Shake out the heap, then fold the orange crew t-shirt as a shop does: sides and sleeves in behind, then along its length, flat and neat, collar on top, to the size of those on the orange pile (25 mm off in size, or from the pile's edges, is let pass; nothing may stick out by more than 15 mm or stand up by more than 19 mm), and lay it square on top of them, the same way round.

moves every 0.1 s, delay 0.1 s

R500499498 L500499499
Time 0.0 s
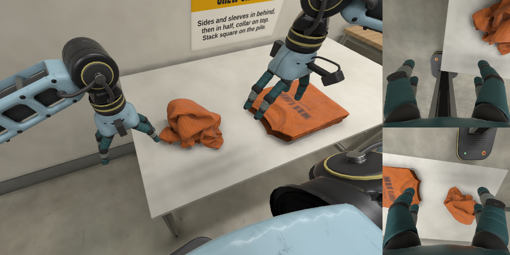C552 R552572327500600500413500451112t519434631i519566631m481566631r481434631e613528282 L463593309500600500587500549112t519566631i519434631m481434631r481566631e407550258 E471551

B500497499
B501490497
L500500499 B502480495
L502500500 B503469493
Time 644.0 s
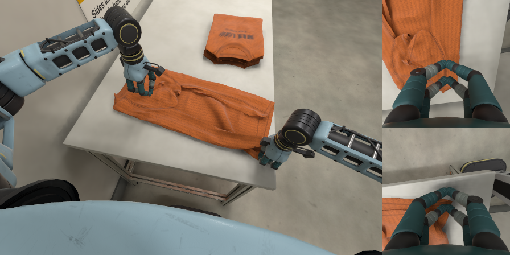C561 R568644300500600500467500406000t519497630i519506631m481504631r481494630e621572247 L462614350501600500462500408000t518505630i519495631m481497631r481506631e404562300 E512560

R513501498
R512501498500500500500
R510501498
R508501498
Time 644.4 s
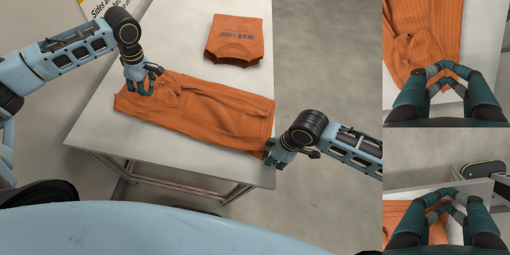C561 R572644299500600500467500406000t519497630i519506631m481504631r481494630e622571245 L462614350501600500462500408000t518505630i519495631m481497631r481506631e404562300 E512560

hold
hold
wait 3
R501496499t500513493i500475485m500476486r500523487 L501500498500502500500t501487494i500525485m500523486r500477487
R501490498t500485505i500505502m500507503r500493503 L501502497500505501500t501515505i500494502m500492503r500507503
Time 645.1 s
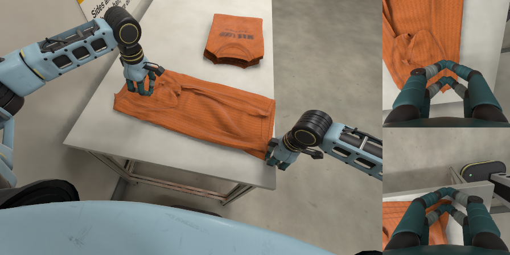C561 R573644299500600500467500406000t519497630i519506631m481504631r481494630e623570244 L462614350500600500462500408000t518505630i519495631m481497631r481506631e404562300 E512560

R500481499t500450505i500545504m500548505r500454505 L502503496500509501500t500544505i500453504m500452504r500546504
R499476499t500447502i500559500m500561500r500441500 L502504495500512501500t500552502i500439500m500438500r500559500
R499475499500503500500t500454496i500552497r500449497 L502504495500514500500t500546496
R498478500500507500500t500477494i500529494 L501504495500515500500
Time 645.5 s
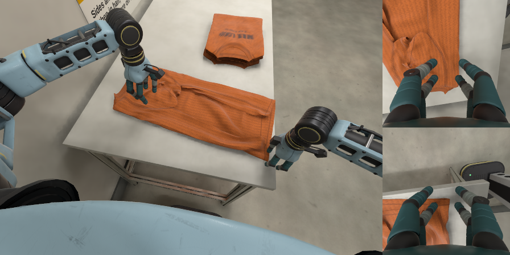C561 R573639299500600500467500406064t519457637i519537637m481537638r481462637e623568243 L462615349500600500454500411062t519541636i519463637m481463637r481538637e404562300 E512560

R496481501499511500500 L501504496500515500500
R493483502499513500500 L501504496500514500500
R489484503499515500500m500502499 L502504496500514500500
R487485503500515500500 L502504496500513500500
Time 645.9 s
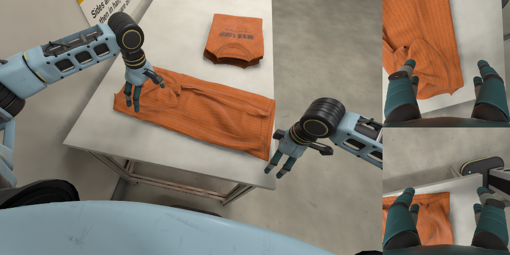C561 R572632300500600500457500410112t519434631i519565631m481565632r481435632e624567244 L463616348500600500440500420112t519566631i519435632m481435632r481565632e404562299 E512560

R485487504500515500500 L502504495500514500500
R484488505500515500500 L502504495500514500500
R483490505500515500500 L501504495500514500500
R483492505500515500500 L501504496500514500500
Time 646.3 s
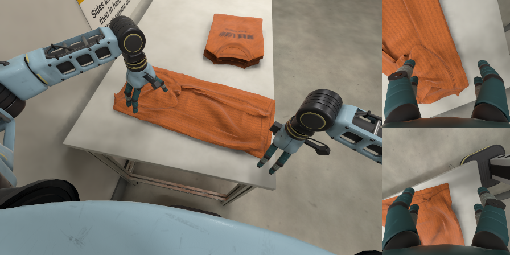C561 R568628301500600500442500418112t519434631i519565631m481566631r481435631e622568248 L464618347499600500428500431112t519566631i519435632m481434631r481566631e404563299 E512560

R484494505500515500500 L501504496501513500500
R485496505500515500500 L502504496501513500500
R485498505501515500500 L502504495502513500500
R486499504502515501500 L502504495502513500500
